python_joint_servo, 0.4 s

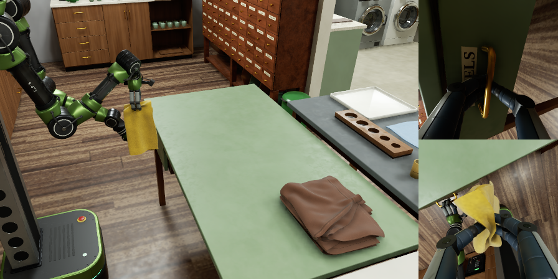R joints -11 12 116 34 -103 137, 509 -78 1002, 0 0 -100, -35 -94 0, 5, tips 0 -11 143, 12 10 145, -12 12 146. L joints -13 0 67 -9 -39 18, 588 142 703, 93 -1 -37, -37 0 -93, 0, tips 0 5 143, 12 -1 145, -12 -2 144. Torso joints 658. Base. Camera 320 -1504 1687, 29 80 -52, 94 -34 0
right.servo_j([-0.191, 0.216, 2.033, 0.595, -1.793, 2.387])
right.gripper.move(0.005)
right.move_thumb(0.000, -0.011, 0.143)
right.move_index(0.012, 0.010, 0.145)
right.move_middle(-0.012, 0.012, 0.146)
left.servo_j([-0.232, -0.007, 1.166, -0.163, -0.682, 0.320])
left.gripper.move(0.000)
left.move_thumb(0.000, 0.005, 0.143)
left.move_index(0.012, -0.001, 0.145)
left.move_middle(-0.012, -0.002, 0.144)
torso.move(0.658)
base.move(0.000, 0.000, 0.000)

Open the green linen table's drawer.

right.servo_j([-0.191, 0.214, 2.036, 0.594, -1.792, 2.388])
right.gripper.move(0.000)
right.move_thumb(0.000, 0.005, 0.135)
right.move_index(0.012, -0.002, 0.139)
right.move_middle(-0.012, -0.003, 0.140)
left.servo_j([-0.238, -0.024, 1.190, -0.168, -0.687, 0.328])
left.move_thumb(0.000, -0.012, 0.134)
left.move_index(0.012, 0.012, 0.137)
left.move_middle(-0.012, 0.009, 0.139)
